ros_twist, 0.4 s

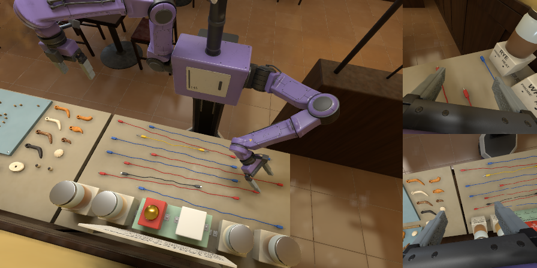R 328 -453 483, 0 0 -100, 0 100 0, 94. L 466 349 157, 43 72 -55, 86 -51 0, 94. Base. Camera 745 72 993, -47 -6 -88, -21 98 5

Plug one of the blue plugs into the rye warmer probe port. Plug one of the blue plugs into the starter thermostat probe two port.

right_twist: {linear: {x: 0.019, y: 0.019, z: -0.026}, angular: {x: -0.02, y: 0.11, z: 0.24}}
right_gripper: {position: 0.060}
left_twist: {linear: {x: 0.011, y: 0.005, z: -0.005}, angular: {x: -0.03, y: -0.02, z: 0.07}}
left_gripper: {position: 0.056}
cmd_vel: {linear: {x: 0.000, y: 0.000}, angular: {z: 0.000}}
